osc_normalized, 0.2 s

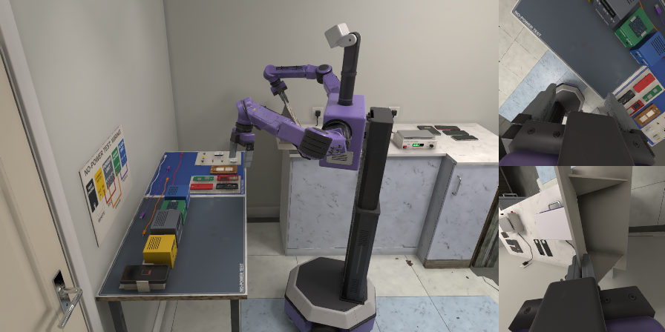R 412 -594 274, -48 -14 -86, 83 24 -50, 7. L 432 358 311, 11 13 -98, 77 -64 0, 94. Base. Camera 54 1575 944, 24 -86 -46, -96 -27 0

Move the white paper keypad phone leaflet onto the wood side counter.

[0.000, -0.003, -0.084, 0.000, 0.000, 0.000, 1.00, 0.000, 0.000, 0.000, 0.000, 0.000, 0.000, -1.00, 0.000, 0.000, 0.000]
